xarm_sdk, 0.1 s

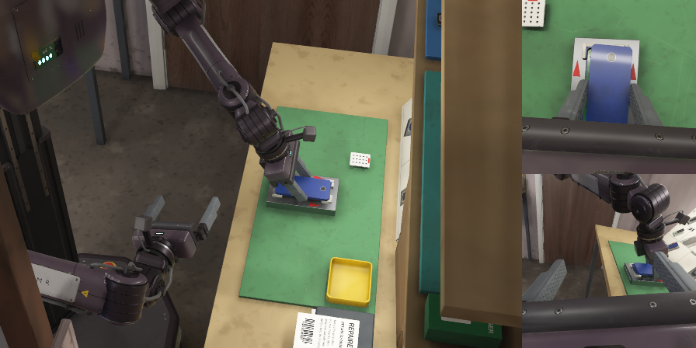R 382 26 176, -28 96 -7, 90 29 32, 110. L 482 291 57, 39 30 -87, 44 -89 -11, 51. Base. Camera 1054 -736 1369, -37 56 -74, 82 58 3
right.set_servo_cartesian([381.8, 25.9, 175.5, 102.5, -71.1, -175.4])
right.set_gripper_position(850)
left.set_servo_cartesian([481.6, 291.4, 57.4, -172.5, -29.0, 22.6])
left.set_gripper_position(390)
base.move(0.0, 0.0, 0.0)

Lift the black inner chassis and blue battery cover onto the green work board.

right.set_servo_cartesian([381.6, 25.8, 175.6, 102.8, -71.1, -175.7])
left.set_servo_cartesian([483.5, 288.0, 67.8, -172.9, -28.9, 22.8])
left.set_gripper_position(323)
base.move(0.1, 0.1, 0.0)
